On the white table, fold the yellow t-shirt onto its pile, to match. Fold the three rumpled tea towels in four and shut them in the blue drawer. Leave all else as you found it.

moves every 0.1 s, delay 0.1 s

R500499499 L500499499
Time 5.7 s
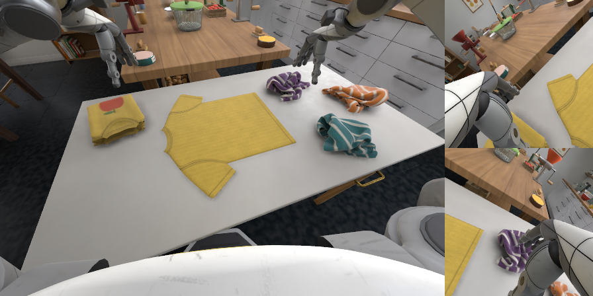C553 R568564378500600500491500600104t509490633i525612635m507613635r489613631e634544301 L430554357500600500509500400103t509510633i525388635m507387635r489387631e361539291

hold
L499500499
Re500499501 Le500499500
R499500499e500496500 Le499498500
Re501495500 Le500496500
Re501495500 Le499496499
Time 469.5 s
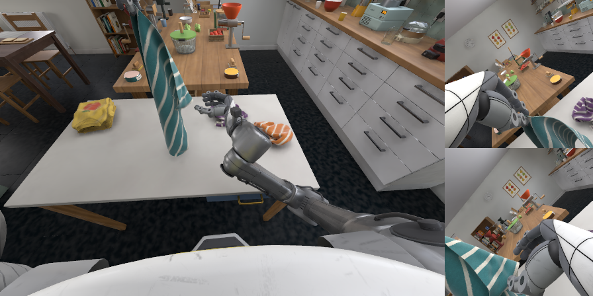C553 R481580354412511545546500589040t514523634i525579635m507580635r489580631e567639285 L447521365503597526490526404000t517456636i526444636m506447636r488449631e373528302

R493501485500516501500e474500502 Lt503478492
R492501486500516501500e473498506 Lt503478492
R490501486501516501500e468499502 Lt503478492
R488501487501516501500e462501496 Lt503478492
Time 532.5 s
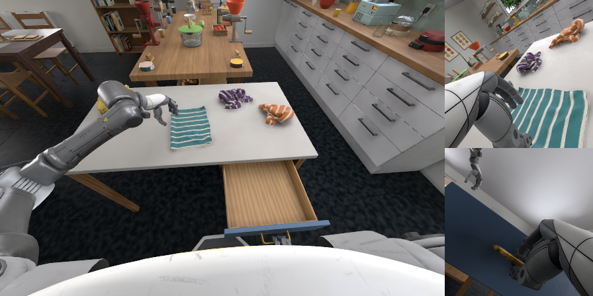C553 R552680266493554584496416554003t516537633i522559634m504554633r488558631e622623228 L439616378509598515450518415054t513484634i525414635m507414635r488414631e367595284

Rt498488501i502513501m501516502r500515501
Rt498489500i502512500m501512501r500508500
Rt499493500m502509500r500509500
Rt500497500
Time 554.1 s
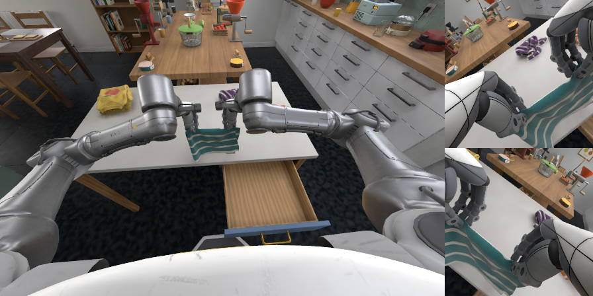C553 R504606352492599490479508598000t518547631i525562634m506564635r489560631e598583325 L470606349509599492496493400000t518452631i525436635m506437635r489440631e387592305

Rt500512495 Lt500488495 B499501497
Rt500512495 Lt500488495 B497504490
Rt500512495 Lt500488495 B495509479
Rt500512495 Lt500488495 B493514468
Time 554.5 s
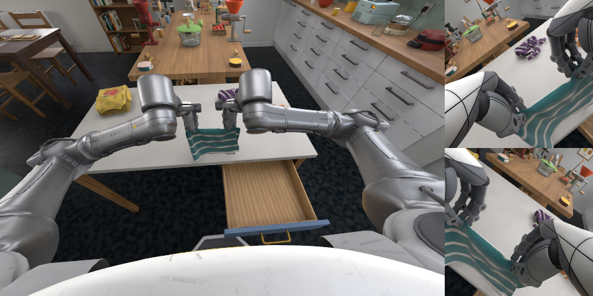C553 R504606352492599490479508598000t518547631i525562634m506564635r489560631e598583323 L470606349509599492496492400000t518452631i525436635m506437635r489440631e387592306

Rt500512495 Lt500488495 B490518458
Rt500512495 Lt500488495 B488522450
Rt500512495 Lt500488495 B487525441
Rt500512495 Lt500488495 B486528434
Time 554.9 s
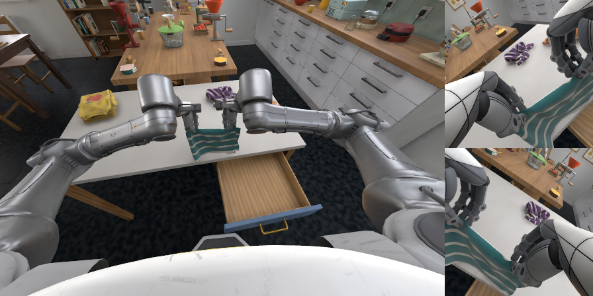C553 R504606352492599490479508598000t518547631i525562634m506564635r489560631e598583325 L470606349509599492496492400000t518452631i525436635m506437635r489440631e387592305

Rt500512495 Lt500488495 B484531428
Rt500512495 L500499499t500488495 B483533424
Rt500512495 Lt500488495 B483535421
Rt500512495 Lt500488495 B482535419
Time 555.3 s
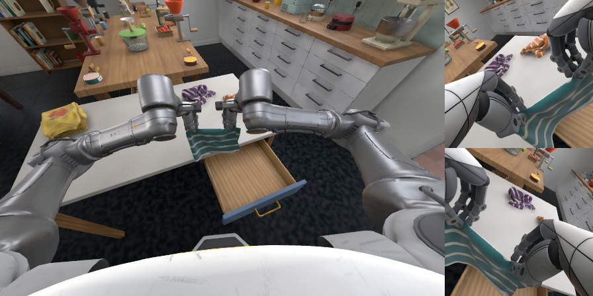C553 R504606352492599490479508598000t518547631i525562634m506564635r489560631e598583325 L470606349509599492496492400000t518452631i525436635m506437635r489440631e387592305

Rt500512495 Lt500488495 B482535419
Rt500512495 Lt500488495 B483535421
Rt500512495 Lt500488495 B484534423
Rt500512495 Lt500488495 B484531428
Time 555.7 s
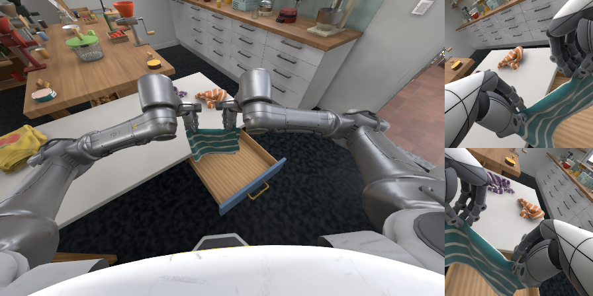C553 R504606353492599490479508598000t518547631i525562634m506564635r489560631e598583326 L470606350509599492496493400000t518452631i525436635m506437635r489440631e387592306

Rt500512495 Lt500488495 B485528434
Rt500512495 Lt500488495 B487525440
Rt500512495 Lt500488495 B488522448
Rt500512495 Lt500488495 B490518457
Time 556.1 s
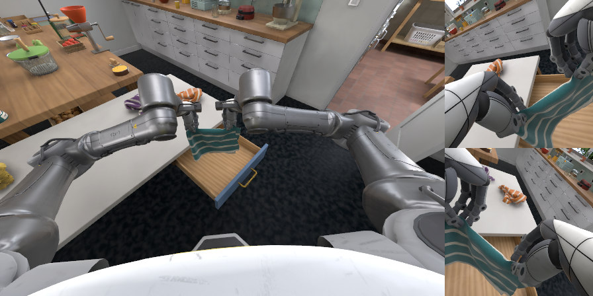C553 R504606353492599490479508598000t518547631i525562634m506564635r489560631e599583323 L470606350509599492496493400000t518452631i525436635m506437635r489440631e388592307

Rt500512495 Lt500488495 B492514467
Rt500512495 Lt500488495 B495510478
Rt500512495 Lt500488495 B497505489
Rt500512495 Lt500488495
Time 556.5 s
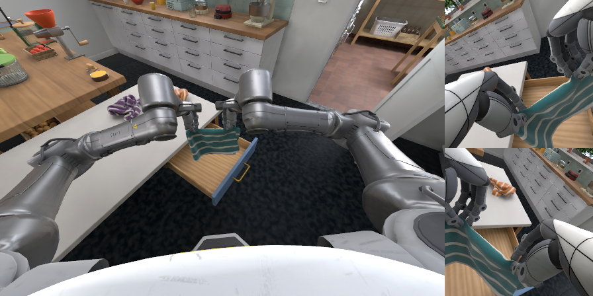C553 R504606353492599490479508598000t518547631i525562634m506564635r489560631e598583325 L470606350509599492496493400000t518452631i525436635m506437635r489440631e387592306

Rt500512495 Lt500488495
Rt500512495 Lt500488495
Rt500512495 Lt500488495
Rt500512495 Lt500488495
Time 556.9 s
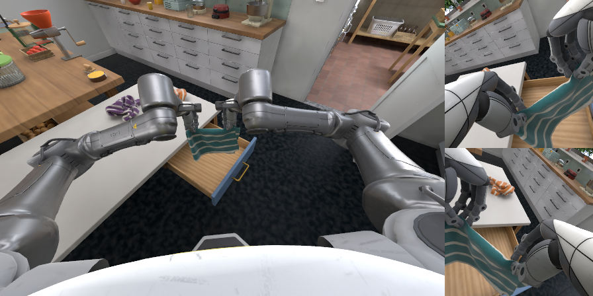C553 R504606352492599490479508598000t518547631i525562634m506564635r489560631e598583325 L470606349509599492496493400000t518452631i525436635m506437635r489440631e387592305

Rt500512495 Lt500488495
Rt500512495 Lt500488495
Rt500512495 Lt500488495
Rt500512495 Lt500488495
Rt500512495 Lt500488495
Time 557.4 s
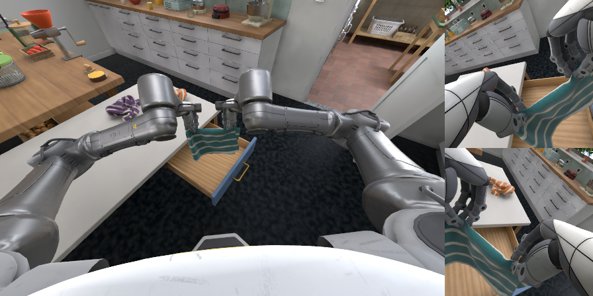C553 R504606352492599490479508598000t518547631i525562634m506564635r489560631e598583325 L470606349509599492496493400000t518452631i525436635m506437635r489440631e387592305

Rt500512495 Lt500488495
Rt500512495 Lt500488495
Rt500512495 Lt500488495
Rt500512495 Lt500488495
Rt500512495 Lt500488495
Rt500512495 Lt500488495
Rt500512495 Lt500488495
Rt500512495 Lt500488495
Rt500512495 Lt500488495
Rt500512495 Lt500488495
Rt500512495 Lt500488495
Rt500512495 Lt500488495
Rt500512495 Lt500488495
Rt500512495 Lt500488495
R500500498t500512495 L500500499t500488495
R497503497500503500500t500512495 L497503501500503500500t500488495
R494507495501507500500t500512495 L494507503501506500500t500488495
R490512492501510500500t500512495 L490512505501510500500t500488495
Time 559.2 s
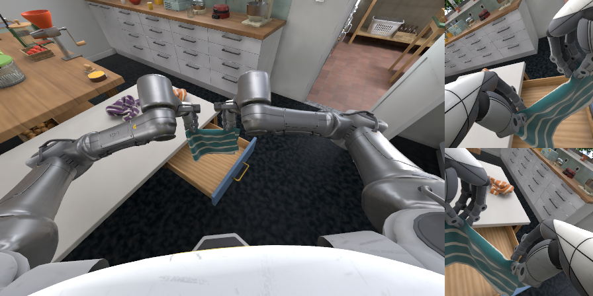C553 R503607352491599491482508598000t518547631i525562634m506564635r489560631e597583325 L469607350509599492494493400000t518452631i525436635m506437635r489440631e386592305

R489516490501512499500t500512495 L488516506501512499500t500488495
R488517489502513499500t500512495e480508505 L489517507501513499500t500489495
R488517490502513500500t500512495e482500507 L489517507502513499500t500489495
R489517490501513500500t500512495e482496508 L490517506502513499500t500488495
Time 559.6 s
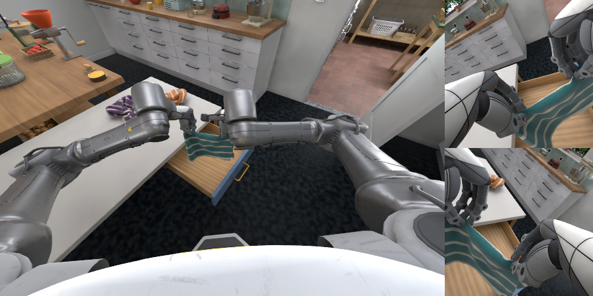C553 R498615348490599495503505600000t518547631i525562634m506564635r489560631e588588328 L465615354507599492473494404000t518452631i525436635m506437635r489440631e378594297

R489518490501513500500t500512495e481496508 L491518505502513500500t500488495
R489518491502512500500t500512495e481496508 L493518504502512500500t500489495
R489518491502511500500t500512495e481498507 L494519504502511500500t500489495
R489518490502511501500t500512495e480498506 L494518504502511501500t500489495
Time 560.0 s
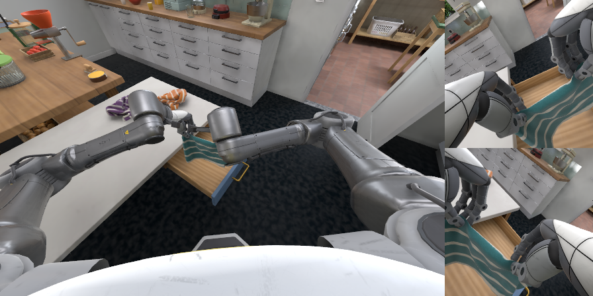C553 R494622345490599499519503598000t518547631i525562634m506564635r489560631e582587330 L461622356506600493458496409000t518452631i525436635m506437635r489440631e375594292

R488518490502510501500t500512495e480498506 L494518504503511501500t500488495
R488518490502510501500t500512495e479499505 L495518503503510501500t500488495
R489518490502510501500t500512495e479499504 L495518503503510501500t500489495
R491519491502510501500t500512495e480498504 L496518502503510501500t500489495
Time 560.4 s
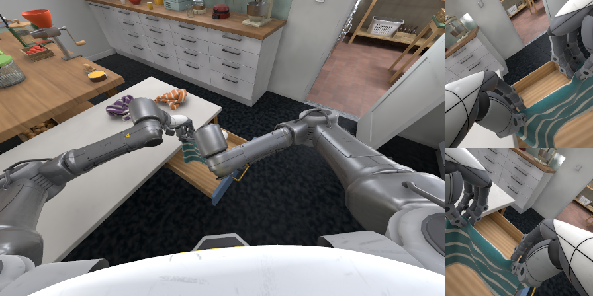C553 R488631341488599504536500593000t518547631i525562634m506564635r489560631e571587333 L458631358503600496443499418000t518452631i525436635m506437635r489440631e372596288

R493519493503510501500t500512495e482500503 L497519501503509501500t500489495
R496519495502508501500t500512495e488506499 L499520500502507501500t500488495
R498520496501505501500t500512495e494511496 L500520500501505501500t500488495
R499522497t500512495e497512495 L501521499501503500500t500488495
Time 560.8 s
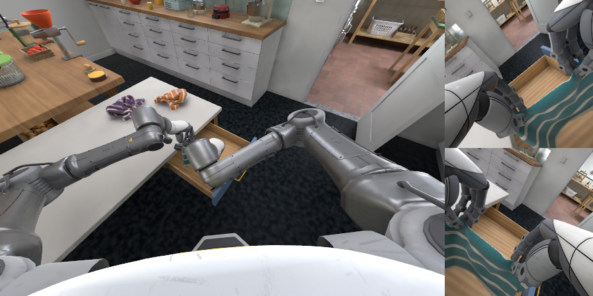C553 R485640339488599509547498588000t518547631i525562634m506564635r489560631e565589333 L457640359501600499434500425000t518452631i525436635m506437635r489440631e372598286

R500522498t500512495e499511495 L501521498t500489495
R501520498t500512495e500508496 L501520498t500489495
R501518497t500512495 L500518498t500488495
R501514499t500512495 L500514498t500488495
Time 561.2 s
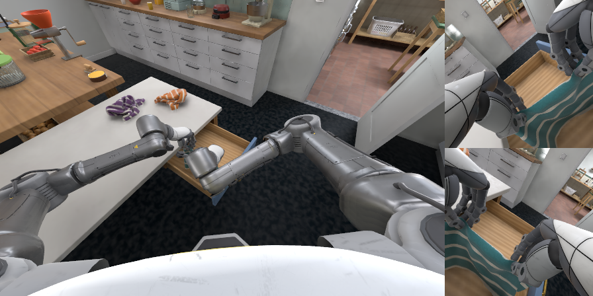C553 R485649339488599509547498588000t518547631i525562634m506564635r489560631e564593331 L457649359502600499433500426000t518452631i525436635m506437635r489440631e373602283

R501510499t500512495 L500510498t500488495
R501504499t500512495 Lt500489495
Rt500512495 L501501499t500489495
Rt500512495 Lt500488495
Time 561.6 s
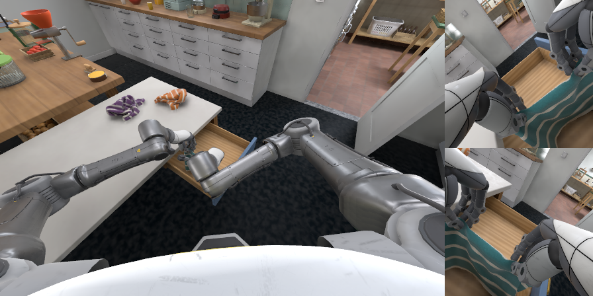C553 R485652339487599509547498588000t518547631i525562634m506564635r489560631e565595330 L457652358502600499433501426000t518452631i525436635m506437635r489440631e373604282

Rt500512495 Lt500488495
Rt500512495 Lt500488495
Rt500512495 Lt500489495
Rt500512495 Lt500489495
R501500500t500512495 Lt500488495
R502502501t500512495 L502501501t500488495
R504505503t500512495 L504504504t500488495
R506507506500501501500t500512495 L506506507t500489495
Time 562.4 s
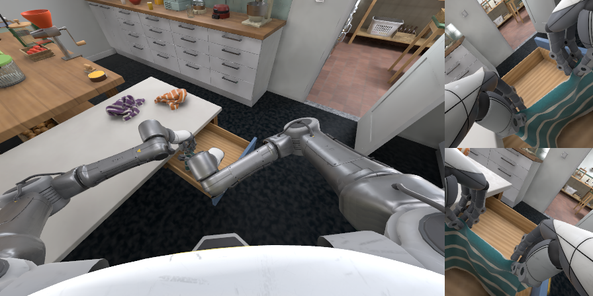C553 R485652339487599509547498588000t518547631i525562634m506564635r489560631e565595330 L457653359502600499433501426000t518452631i525436635m506437635r489440631e373604282

R507508509t500512495 L507507508t500489495
R508508510t500512495 L508507509t500488495
R509506510t500512495 L508506510499500501500t500488495
R509504510t500512495e510494502 L509504511t500488495
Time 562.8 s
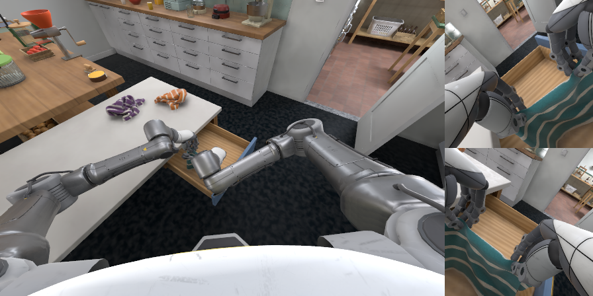C553 R488657343487599509548499588000t518547631i525562634m506564635r489560631e569595329 L460656363501600499433500426000t518452631i525436635m506437635r489440631e378606286

R509503511499500501500t500512495e510493502 L510503512t500488495
R510503513t500512495e512494501 L510503512499500501500t500488495
R510503513499500501500t500512495e512495500 L510502512t500489495
R510503512t500512495 L510503511t500489495
